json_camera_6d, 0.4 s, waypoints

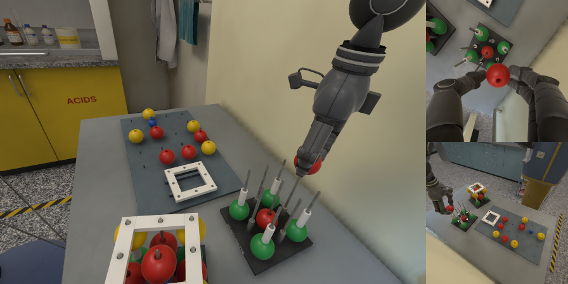R 193 34 401, -8 81 59, 62 -42 66, 42, tips 0 -32 176, 15 32 178, -15 32 178. Base. Camera 471, 9 -81 -59
{"arm": {"position": [0.193, 0.034, 0.401], "rotation": [-0.780, -0.419, 0.465, 0.620, -0.420, 0.663], "gripper": 0.042, "thumb": [0.000, -0.032, 0.176], "index": [0.015, 0.032, 0.178], "middle": [-0.015, 0.032, 0.178]}, "base": [0.000, 0.000, 0.000]}

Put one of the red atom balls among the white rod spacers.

{"arm": {"position": [0.187, 0.085, 0.437], "rotation": [-0.780, -0.419, 0.465, 0.620, -0.420, 0.663], "gripper": 0.028, "thumb": [0.000, -0.024, 0.174], "index": [0.015, 0.026, 0.176], "middle": [-0.015, 0.025, 0.176]}, "base": [0.000, 0.000, 0.000]}
